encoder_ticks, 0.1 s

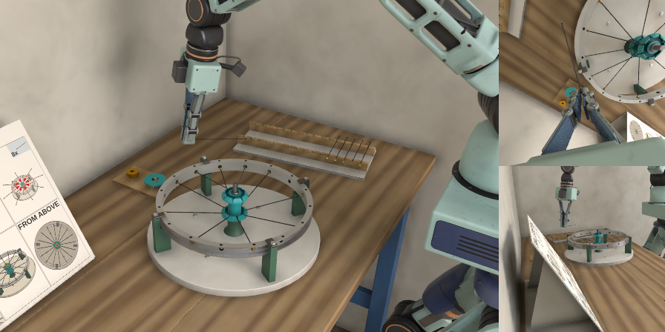R joints -27 46 -32 83 34 51 -68, 641 75 167, 15 6 -99, -78 62 -8, 5. Torso joints 357. Base. Camera -19 967 752, 42 -75 -51, -86 -51 3
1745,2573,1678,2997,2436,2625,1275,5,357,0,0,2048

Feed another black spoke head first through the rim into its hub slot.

1712,2624,1667,2892,2455,2650,1437,0,357,0,0,2048
